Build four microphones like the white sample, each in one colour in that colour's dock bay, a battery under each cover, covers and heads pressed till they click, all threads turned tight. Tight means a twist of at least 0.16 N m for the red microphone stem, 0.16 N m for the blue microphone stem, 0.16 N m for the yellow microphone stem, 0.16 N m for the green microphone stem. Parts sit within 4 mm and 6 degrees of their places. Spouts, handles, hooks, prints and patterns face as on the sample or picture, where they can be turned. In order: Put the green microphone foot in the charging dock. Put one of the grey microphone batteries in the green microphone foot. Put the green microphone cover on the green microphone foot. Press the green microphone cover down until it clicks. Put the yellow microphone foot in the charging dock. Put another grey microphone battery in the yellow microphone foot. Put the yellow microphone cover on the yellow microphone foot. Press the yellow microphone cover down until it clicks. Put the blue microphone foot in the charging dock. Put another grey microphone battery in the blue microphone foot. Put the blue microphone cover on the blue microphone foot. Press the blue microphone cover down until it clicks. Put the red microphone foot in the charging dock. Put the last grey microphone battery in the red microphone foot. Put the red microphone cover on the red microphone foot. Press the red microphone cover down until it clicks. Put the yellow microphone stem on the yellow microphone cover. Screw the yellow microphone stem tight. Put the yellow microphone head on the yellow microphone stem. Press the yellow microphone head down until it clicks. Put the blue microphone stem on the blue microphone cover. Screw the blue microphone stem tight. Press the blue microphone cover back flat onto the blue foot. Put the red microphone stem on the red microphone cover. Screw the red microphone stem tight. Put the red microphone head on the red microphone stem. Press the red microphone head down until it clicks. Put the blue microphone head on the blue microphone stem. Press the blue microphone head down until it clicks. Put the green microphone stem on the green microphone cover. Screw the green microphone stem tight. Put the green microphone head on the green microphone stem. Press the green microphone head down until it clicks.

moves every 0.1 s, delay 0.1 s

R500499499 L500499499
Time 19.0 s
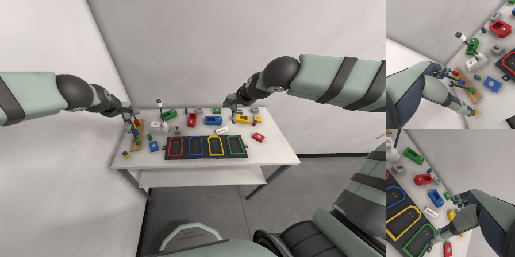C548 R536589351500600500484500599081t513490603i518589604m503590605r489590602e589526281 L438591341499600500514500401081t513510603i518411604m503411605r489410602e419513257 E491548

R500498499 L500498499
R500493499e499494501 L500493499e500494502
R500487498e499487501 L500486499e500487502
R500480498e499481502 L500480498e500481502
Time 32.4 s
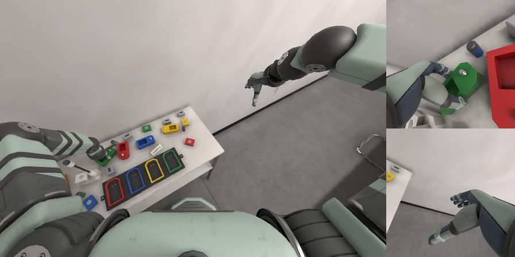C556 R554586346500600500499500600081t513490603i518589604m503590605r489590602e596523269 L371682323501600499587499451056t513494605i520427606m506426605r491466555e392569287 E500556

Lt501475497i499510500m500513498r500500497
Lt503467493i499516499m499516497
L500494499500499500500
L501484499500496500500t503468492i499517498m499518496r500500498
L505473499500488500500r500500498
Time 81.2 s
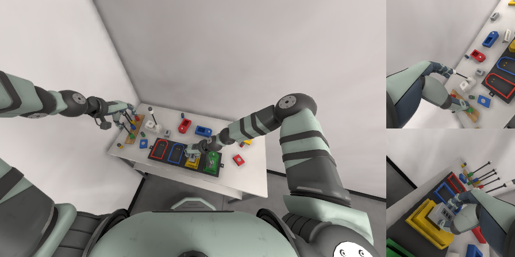C556 R498669316499600499404500527028t513519604i520559605m505559605r491536547e568566308 L432606331500600500457500410068t512501604i520421605m506421605r492466555e432506266 E500556

R500507498
R500508499
R501509499
R501509499
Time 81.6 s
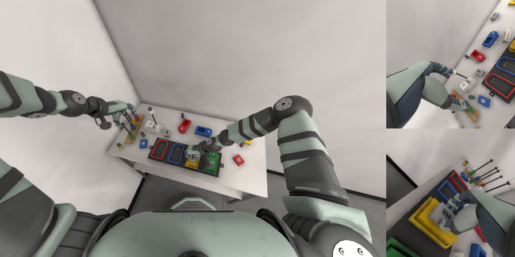C556 R498672315500600498404500527028t513519604i520559605m505559605r491536547e567569308 L432606331500600500457500410068t512501604i520421605m506421605r492466555e432506266 E500556

R501510499
R501509499
R501506499
hold
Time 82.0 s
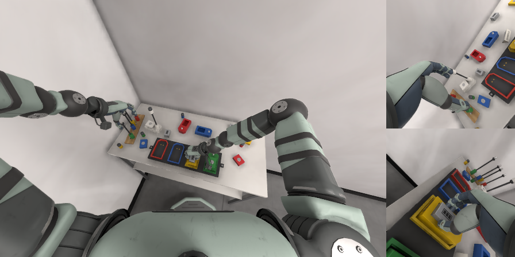C556 R497675316499600498404500527028t513519604i520559605m505559605r491536547e567572309 L432606331500600500457500410068t512501604i520421605m506421605r492466555e432506266 E500556

hold
Rt502513497i499493498m500494498
R501501499t501500500i500499500m500499500
R501500499t500499500i500501500m500501500
R502497498i500501500
R504489499500501500500t499500500i500501500m500501500
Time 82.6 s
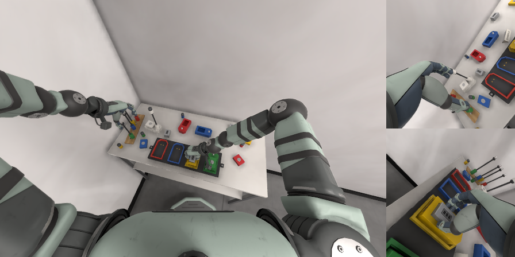C556 R498675316499600498404500527031t513516604i520560605m505560605r491536547e567572309 L432607331500600500457500410068t512501604i520421605m506421605r492466555e432506266 E500556

R509481502i500501500m500501500
R525479508500503500500t500495500i500505500m500505500
R542483515500504500500t500492500i500508500m500508500r500499504e537484488
R554489520500505500500t500490500i500511500m500511500r501498505
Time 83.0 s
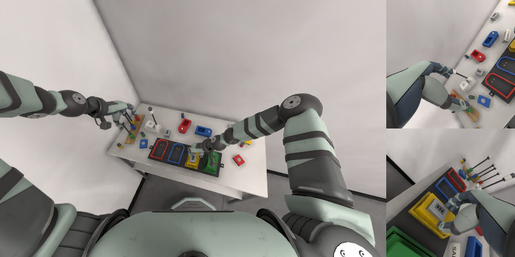C556 R505668318500600498405500530036t512515604i520563605m505563605r491536547e571566307 L432606331500600500457500410068t512501604i520421605m506421605r492466555e432506266 E500556

R560496522500505500500t500491500i500510500m500510500r501498506
R560500522500505500500r500499505
R559501522500505500500r500500504
R559502521501505500500
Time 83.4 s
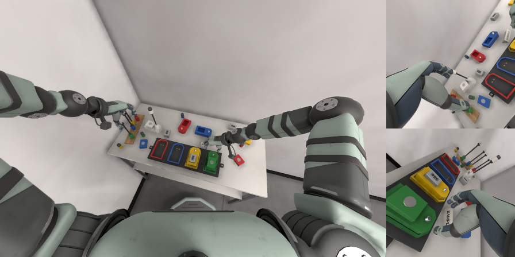C556 R528667328499600498407500537056t512505604i520574605m505574605r492534553e587562300 L432606331500600500457500410068t512501604i520421605m506421605r492466555e432506266 E500556

R559502522501505500500
R560502522500505500500e522507485
R560501522500505500500
R560502521500506499500
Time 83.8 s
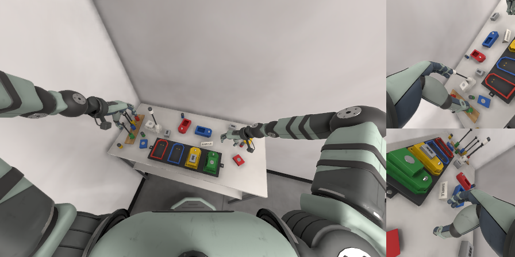C556 R553668337499600499410499543058t512504604i520574605m505575605r492534555e598563293 L432606331500600500457500410068t512501604i520421605m506421605r492466555e432506266 E500556

R559503522501505499500
R557505522500505500500
R555507520500505500500
R544511516500505500500
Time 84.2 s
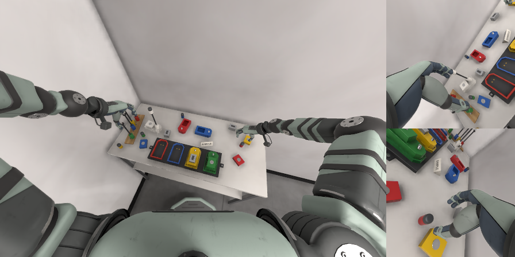C556 R577670347499600499413499550058t512504604i520574605m505575605r492534555e602568290 L432606331500600500457500410068t512501604i520421605m506421605r492466555e432506266 E500556

R531514511501504499500
R516510505
hold
hold
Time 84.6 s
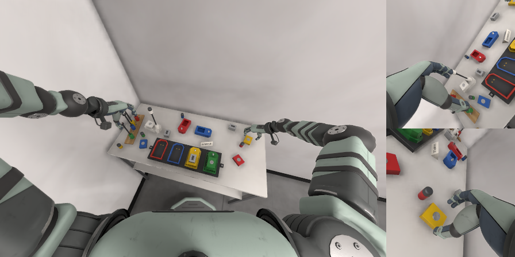C556 R588675351499600500416500553058t512504604i520574605m505575605r492534555e602577289 L432606331500600500457500410068t512501604i520421605m506421605r492466555e431506266 E500556

hold
R499499499500500500500
hold
R498504499
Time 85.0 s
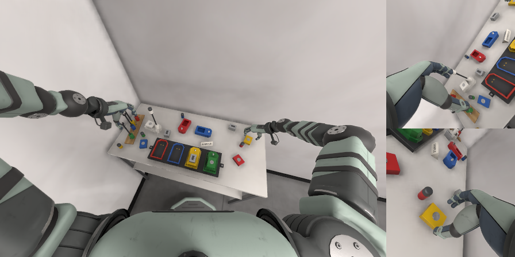C556 R588675351499600500416500554058t512504604i520574605m505575605r492534555e603578289 L432606331500600500457500410068t512501604i520421605m506421605r492466555e432506266 E500556

R497513499
R497521499
R498524499
R499518499
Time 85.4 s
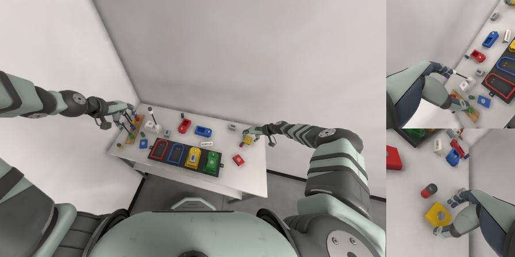C556 R587681351499600500415500553058t512504604i520574605m505575605r492534555e601582290 L432606331500600500457500410068t512501604i520421605m506421605r492466555e432506266 E500556

R499508498
hold
hold
hold
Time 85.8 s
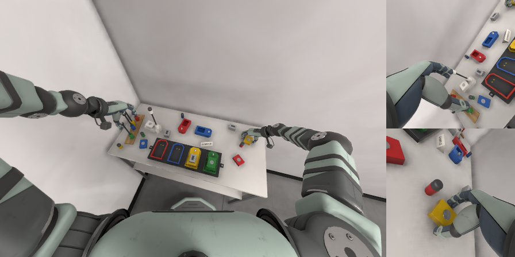C556 R587685351499600500416499553058t512504604i520574605m505575605r492534555e599587290 L432606331500600500457500410068t512501604i520421605m506421605r492466555e432506266 E500556

Rt500504500i500496500m500496500
Rt500506500i500494500m500495500
Rm500495500
Rt500505500i500495500m500495500
Rt500505500i500495500m500495500
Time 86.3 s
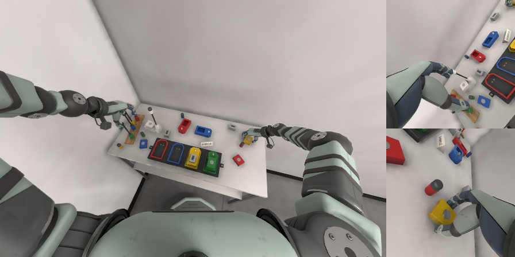C556 R587685351499600500416499554049t512509604i520570605m505571605r492534555e599587290 L432606331500600500457500410068t512501604i520421605m506421605r492466555e432506266 E500556

Ri500495500m500495500
Rt500504500i500495500m500495500
Rt500499500i499500500m500501500
Rt501510499i499496500m500497500r500500499
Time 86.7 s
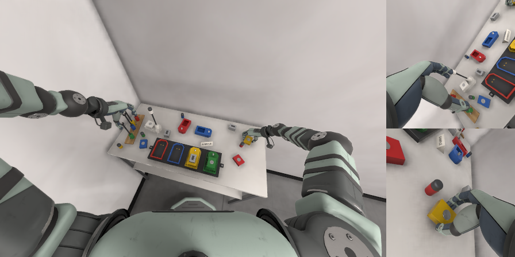C556 R587685351499600500416499554042t512511605i520565605m505566605r492534555e599587290 L432606331500600500457500410068t512501604i520421605m506421605r492466555e432506266 E500556

Rt502520496i499492499m500493498r500500497
Rt502527494i499487498m499488497
Rt502525494
R499494499t502525493i499485497m499486496r500500498
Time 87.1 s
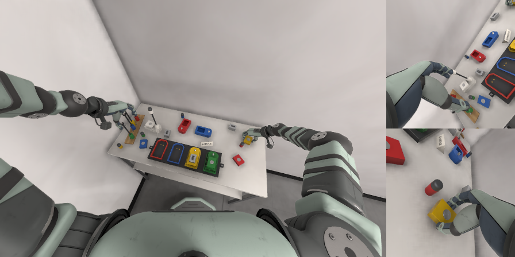C556 R587685351499600500416499554039t513514604i520565605m505566605r492534553e599587290 L432606331500600500457500410068t512501604i520421605m506421605r492466555e432506266 E500556

R499483499r500500498
R500467500500499500500r500500498
R499452500500498500500r500500498
R498442499500498500500e512454491
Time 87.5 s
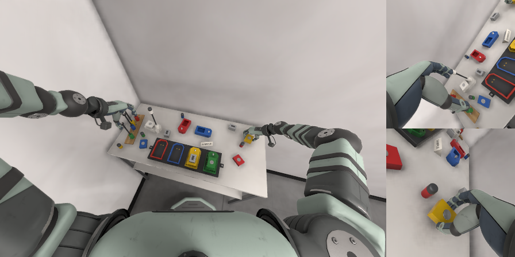C556 R587678351499600500415500553038t513514604i520565605m505565605r492534551e601581290 L432606331500600500457500410068t512501604i520421605m506421605r492466555e431506266 E500556

R498437499500497500500r500500498e509453489
R497435500e505455488
R496434501500497500500
R495434501r500501499
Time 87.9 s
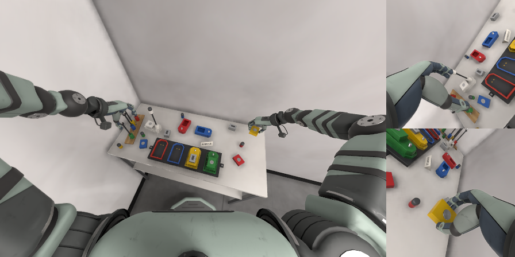C556 R587653352499600500413500550038t513514604i520565605m505565605r492534549e605561286 L432606331500600500457500410068t512501604i520421605m506421605r492466555e432506266 E500556

R494434502499497500500
R493435503499497500500
R491436504500497500500
R489436505500498500500t501526493r500501499
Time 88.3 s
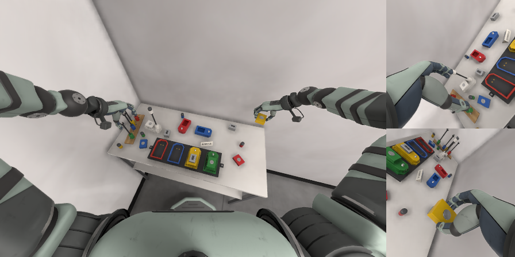C556 R585626353500600500412500547038t513514604i520565605m505565605r492535548e604545280 L432606331500600500457500410068t512501604i520421605m506421605r492466555e432506266 E500556

R486437506500498500500
R481439509500497500500
R475442512500497500500
R465455517500497500500
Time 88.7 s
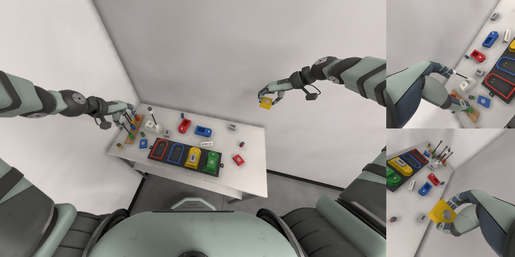C556 R580601356500600500410500544038t512514604i520565605m505565605r492536547e599533277 L432606331500600500457500410068t512501604i520421605m506421605r492466555e432506266 E500556

R454476521
R448501523500498500500
R448520521500497500500
R450533516
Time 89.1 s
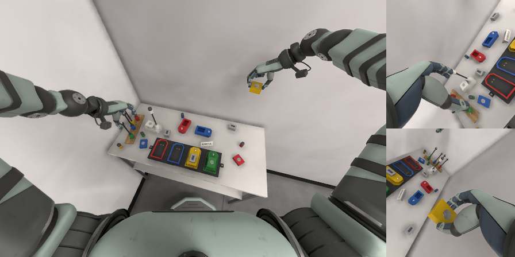C556 R563590365500600499409500540038t512514604i520565605m505565605r492536547e589531285 L432606331500600500457500410068t512501604i520421605m506421605r492466555e432506266 E500556

R451538512500498501500
R452540506501497501500
R452541500501497500500e483521521
R453542493e485519517
